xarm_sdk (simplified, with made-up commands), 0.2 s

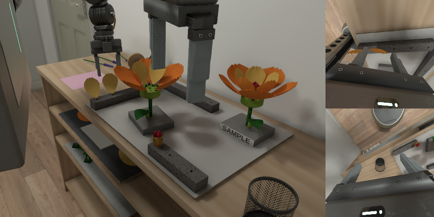R 342 -217 1243, 0 0 -100, 0 100 0, 110. L 376 458 1008, -1 -22 -98, 100 -4 0, 65. Base. Camera 201 -524 1371, 33 82 -47, 93 -37 1
right.set_servo_cartesian([342.3, -216.9, 1243.1, 179.9, 0.1, 180.0])
right.set_gripper_position(850)
left.set_servo_cartesian([376.2, 457.9, 1007.7, 179.9, 12.7, 87.7])
left.set_gripper_position(501)
base.move(0.0, 0.0, 0.0)

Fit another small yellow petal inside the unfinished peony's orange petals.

right.set_servo_cartesian([342.6, -217.1, 1242.9, 179.9, 0.1, 180.0])
left.set_servo_cartesian([376.2, 457.3, 1006.6, 179.9, 12.7, 88.0])
base.move(0.1, 0.0, 0.0)
